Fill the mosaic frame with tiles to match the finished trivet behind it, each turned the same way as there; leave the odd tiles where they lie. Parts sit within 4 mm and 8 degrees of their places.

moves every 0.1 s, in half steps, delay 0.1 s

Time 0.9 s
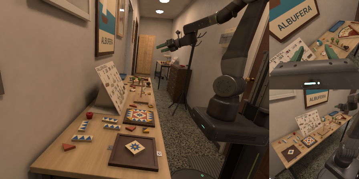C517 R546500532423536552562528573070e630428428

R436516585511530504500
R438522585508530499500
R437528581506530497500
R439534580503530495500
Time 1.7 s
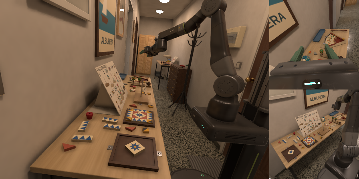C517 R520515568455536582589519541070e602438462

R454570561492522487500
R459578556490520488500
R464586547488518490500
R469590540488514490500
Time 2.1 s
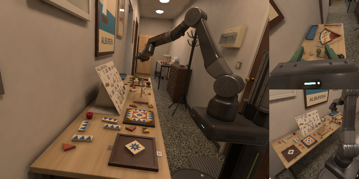C517 R511531582472546585596513524070e587450477

R476594535488512490500
R479596530488510490500
R482600526490508490500
R487602519490506492500
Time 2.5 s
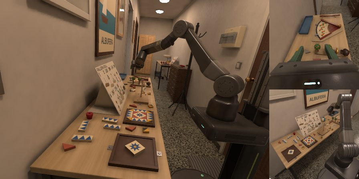C517 R505553590484555582599507515070e575466489

R492602514491504494500
R496598509491502494500
R497586505493502493500
R498570502495500495500
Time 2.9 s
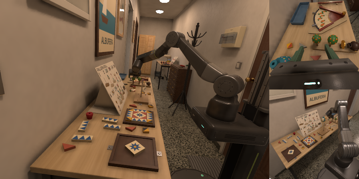C517 R503577593490563577599502511070e567484498

R500554500497500496500
R502542500498500498500
R500526498
R502508498
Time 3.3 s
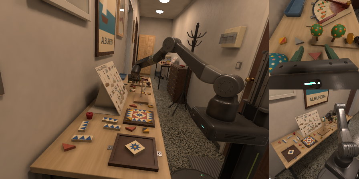C517 R502587593491564576599500511070e565490501

hold
hold
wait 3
R504496497
hold
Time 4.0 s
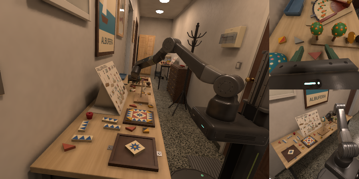C517 R503587593491564576599500511070e564490501

R504496497
hold
hold
R501508496
R501516494
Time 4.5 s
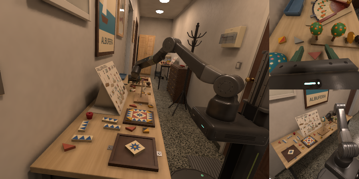C517 R503587593491564576599500511070e564490501

R501520496
R502516498
R502512498
R502506498
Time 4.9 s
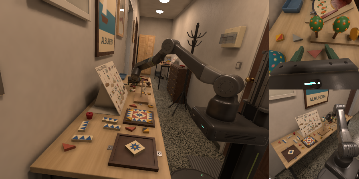C517 R503592593491564576599500511070e563493501

R504502497
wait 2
R502498498500500500460
R502498498500500500460
R502498498500500500460
hold
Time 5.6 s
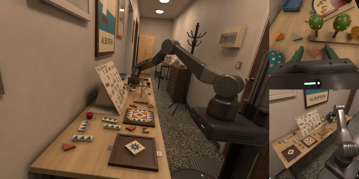C517 R503593592491564576599500511070e563493501

hold
R502498500500500500460
R502498500500500500490
R502496498500500500490
